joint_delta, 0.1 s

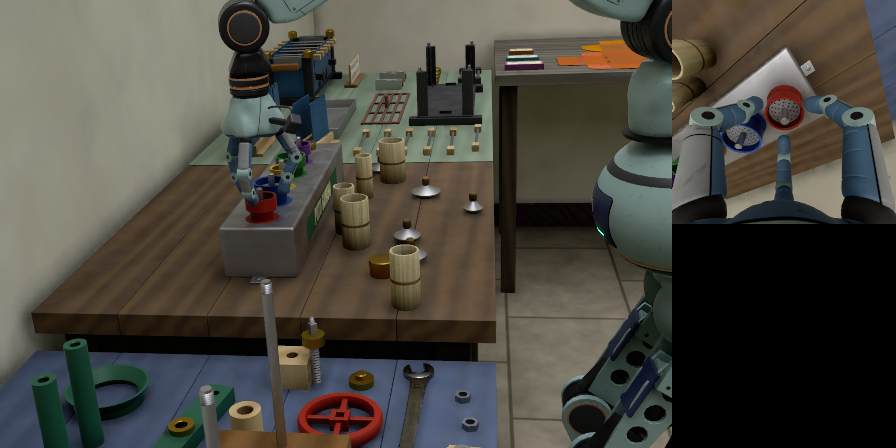R joints -17 49 63 -2 62 -8, 604 185 932, 0 0 -100, 90 43 0, 56, tips 0 -35 147, 31 18 146, -33 19 146. Torso joints 288. Base. Camera 252 1434 1352, 17 -92 -35, -98 -16 -6

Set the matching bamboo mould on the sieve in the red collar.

R494474517500509506497t500501500i499500500m502499500 B500500500
